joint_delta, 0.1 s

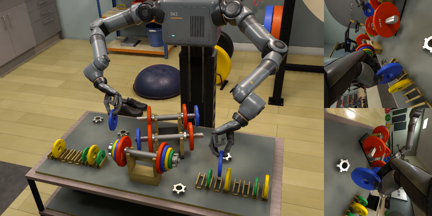R joints 6 73 -22 113 107 -35 -106, 549 -267 917, 69 12 -71, -15 99 2, 6, tips 16 37 123, 25 59 125, 6 60 124, -14 43 56. L joints 42 54 -44 77 96 -43 -90, 706 261 898, 57 3 -82, -4 100 1, 6, tips 17 -36 123, 25 -59 124, 6 -58 124, -13 -41 58. Torso joints 709. Base. Camera 1695 381 1727, -80 -28 -53, -29 95 -6

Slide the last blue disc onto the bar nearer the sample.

R478475490534502503421494t505534482i498475488m500483492r500500500 L415606474705376604710494t505465481i498520491m500518490r500500500 B500500500
